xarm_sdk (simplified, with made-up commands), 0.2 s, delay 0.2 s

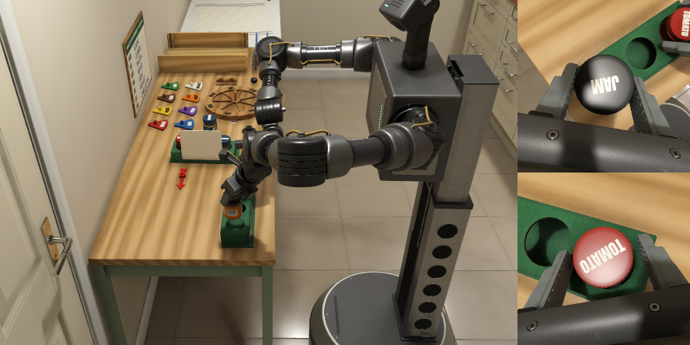R 550 4 72, 54 32 -78, 51 -86 0, 68. L 546 179 176, 37 -36 -86, -70 -72 0, 53. Base. Camera 402 1383 1141, 5 -81 -59, -100 -5 -1
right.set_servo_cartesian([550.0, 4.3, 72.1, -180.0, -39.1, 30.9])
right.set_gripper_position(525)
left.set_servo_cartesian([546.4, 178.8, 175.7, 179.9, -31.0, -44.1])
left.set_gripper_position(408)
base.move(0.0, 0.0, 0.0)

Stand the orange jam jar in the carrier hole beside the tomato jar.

right.set_servo_cartesian([539.2, -2.9, 85.5, -179.9, -39.2, 30.9])
left.set_servo_cartesian([552.5, 158.2, 176.2, 179.9, -31.1, -44.1])
left.set_gripper_position(334)
